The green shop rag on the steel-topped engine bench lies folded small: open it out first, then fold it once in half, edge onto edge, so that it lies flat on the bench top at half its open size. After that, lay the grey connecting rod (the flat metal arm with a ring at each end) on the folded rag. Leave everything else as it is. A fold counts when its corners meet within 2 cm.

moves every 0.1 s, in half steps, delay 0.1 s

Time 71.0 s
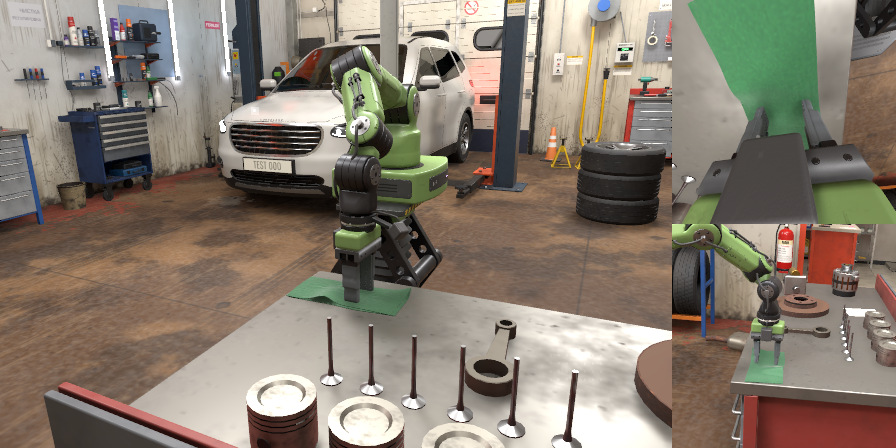C517 R508600471500600500547500588050e508499519

hold
R504502502
hold
R504498502
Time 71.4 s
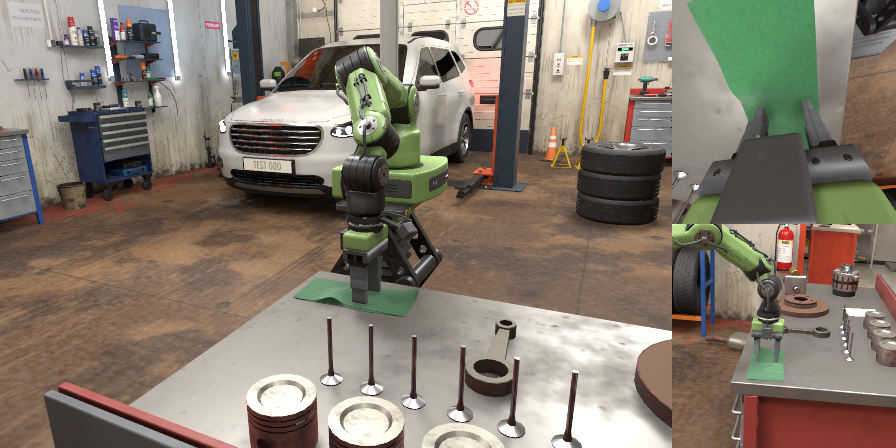C517 R510600470500600499546500589050e511500518

R504474502
R504450500501496502500
R511436487497486506500
R525438472494474513500
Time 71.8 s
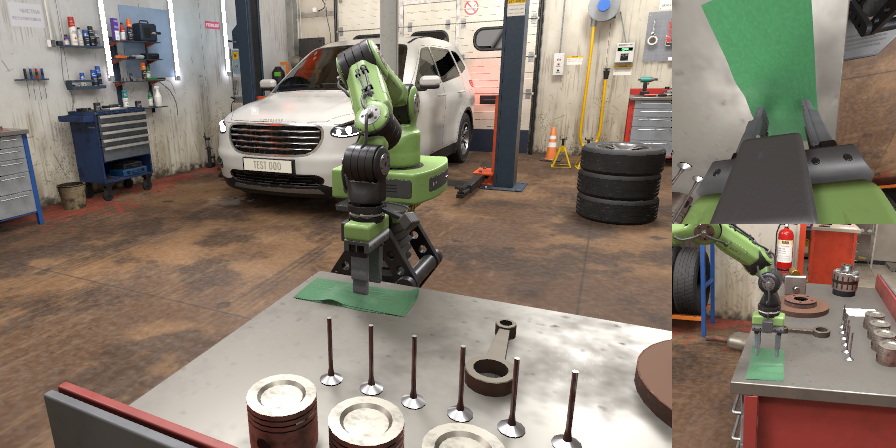C517 R511593469499600500544501590050e511496519

R538448458491462521500
R547460446490450527500
R552466438489444529500
R551466436487444530500
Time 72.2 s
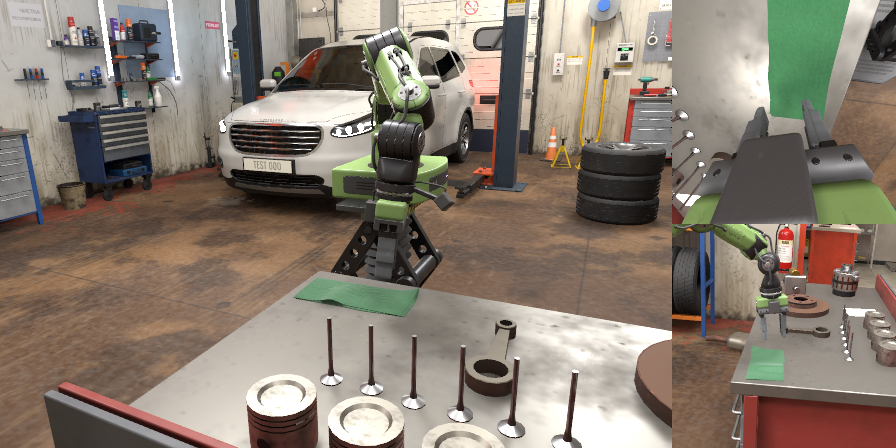C517 R519584460485598491514511598050e524490518

R552464438486444528500
R551464439486444528500
R551466439486444528500
R551466439486444528500
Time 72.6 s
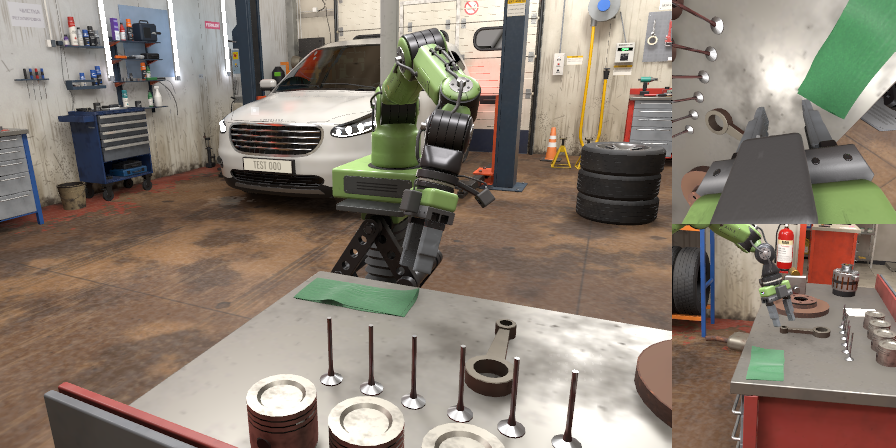C517 R531577446473592473470519593050e541491517

R551466439486444528500
R551466439486444528500
R552466438486444528500
R550466437486446528500
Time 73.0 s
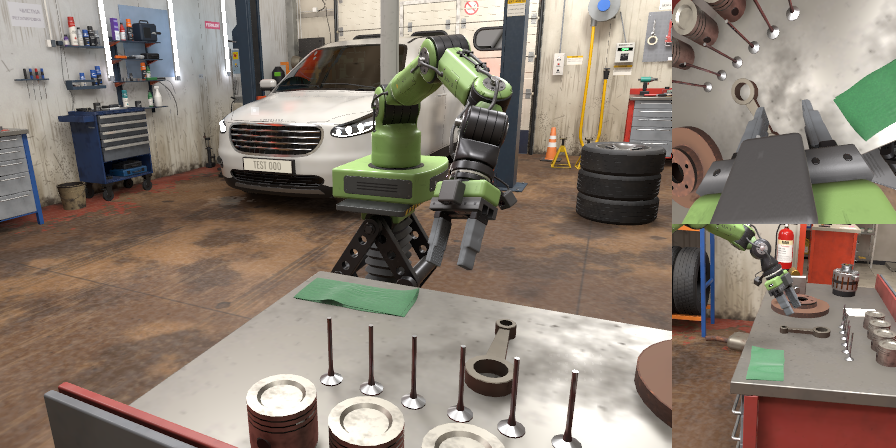C517 R542570433470583452431516571050e552493517

R550466437486444528500
R549466440485446527500
R543470450488454523500
R532478463492464518500
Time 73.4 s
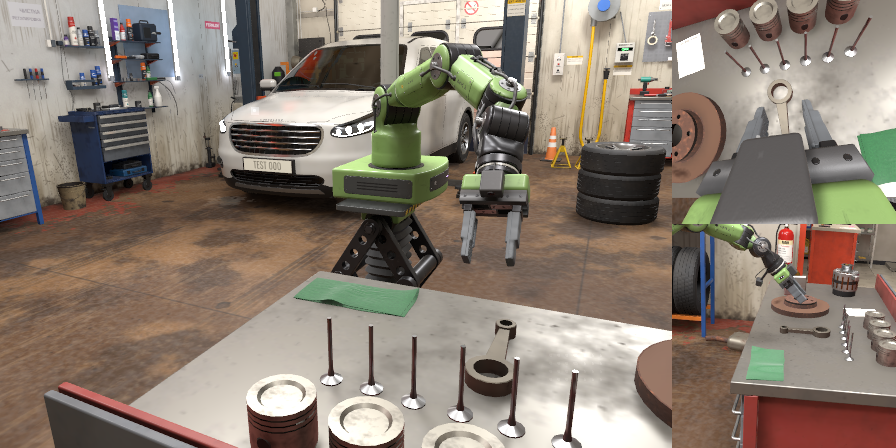C517 R553564419477572434407505537050e558497518

R517486481494480510500
R504494495
hold
hold
hold
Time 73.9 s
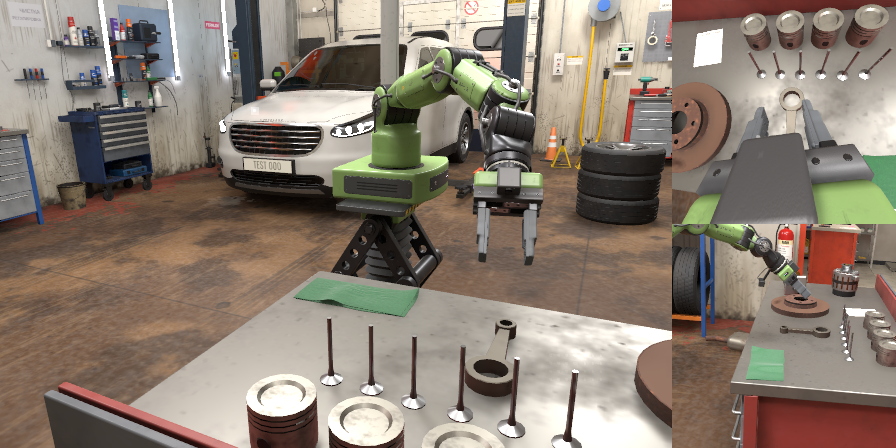C517 R556562416481568429403500526050e559500517

hold
R498496504
R495496503
hold
R498496504
hold
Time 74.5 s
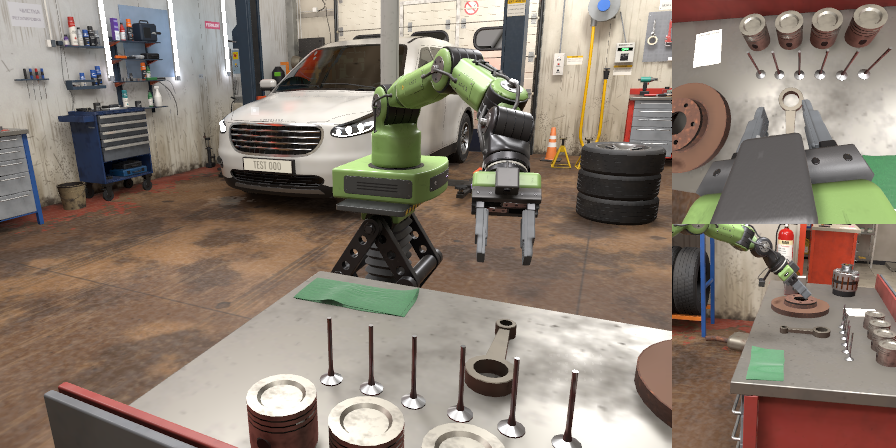C517 R555562416481568429403500526050e559499517

hold
R499500503
R499512503e497516499
R499528503e497532499
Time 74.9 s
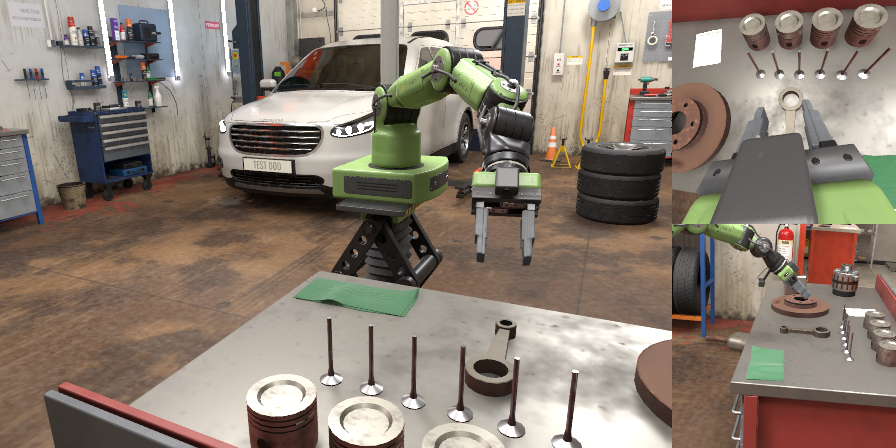C517 R555562416481568429403500526050e559499517

R498546504e499546498
R498546501e500548500
R499536503e500540500
R499530503e500536500
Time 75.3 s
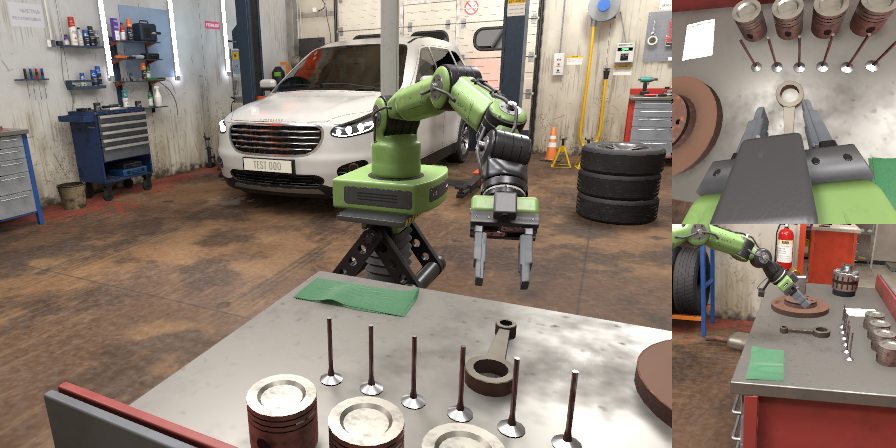C517 R555572416481568429403500526050e558507517

R498528504e500534500
R498530504e500536500
R499536503e500540500
R499534503e500538500
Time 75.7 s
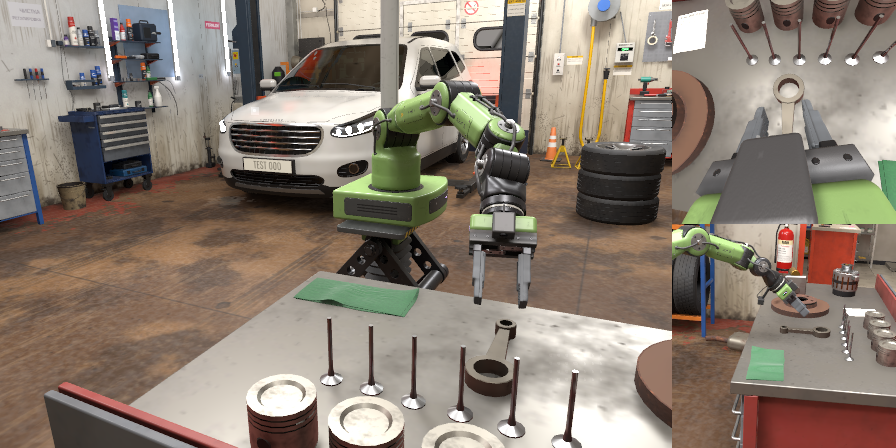C517 R555580416481568429403500526050e558515517

R498530501e500536500
R499526503e501532502
R499516503e501526502
Re502512503
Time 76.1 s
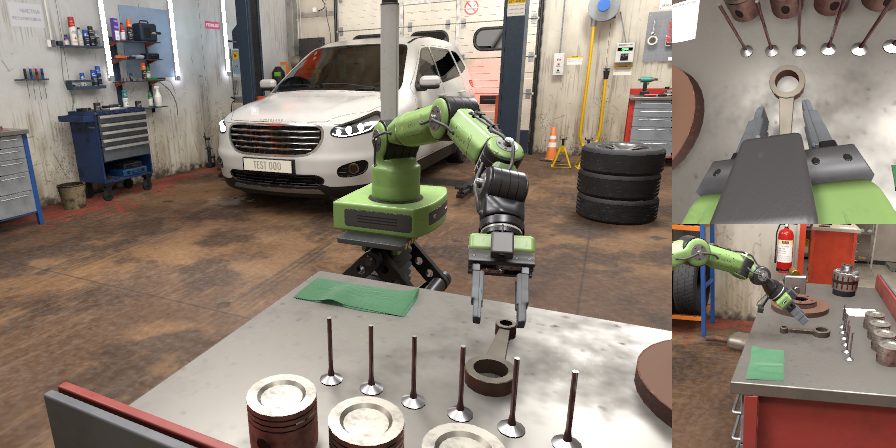C517 R555587416481568429403500526050e558523517

hold
hold
hold
hold
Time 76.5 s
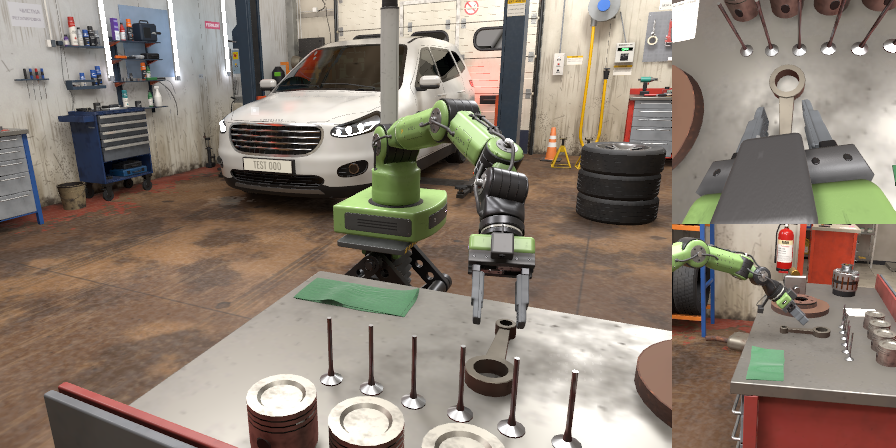C517 R555587416481568429403500526050e558524517

R497512495500498500496
R494526485500498500493
R492536482
R495534482
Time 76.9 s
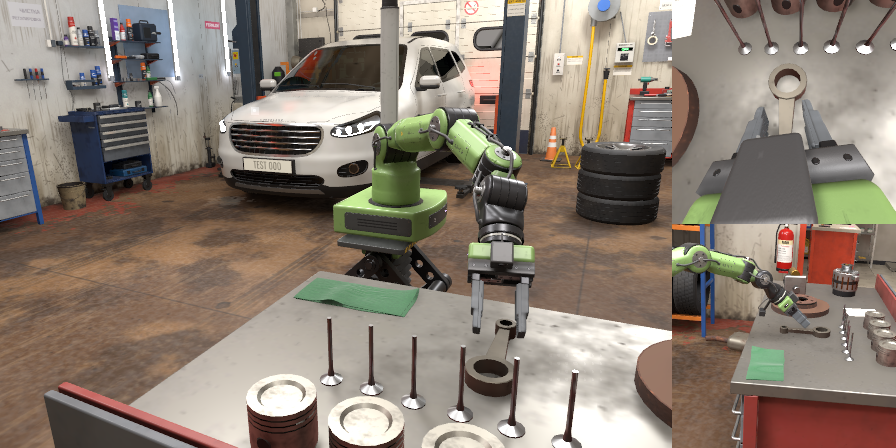C517 R555591413481568429403500525044e558528516

R496530489
R499526494499500498500
R499514498
hold
